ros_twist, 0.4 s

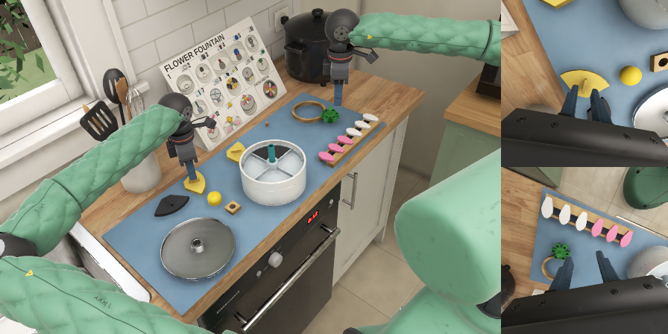R 762 -259 159, 0 0 -100, -82 57 0, 43. L 786 207 63, -1 0 -100, -99 15 1, 24. Camera -57 337 799, 70 -26 -67, -42 -90 -10

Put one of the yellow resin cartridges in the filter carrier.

right_twist: {linear: {x: 0.001, y: 0.001, z: -0.001}, angular: {x: 0.00, y: 0.00, z: 0.00}}
right_gripper: {position: 0.043}
left_twist: {linear: {x: 0.001, y: 0.000, z: -0.001}, angular: {x: 0.00, y: 0.00, z: 0.00}}
left_gripper: {position: 0.024}
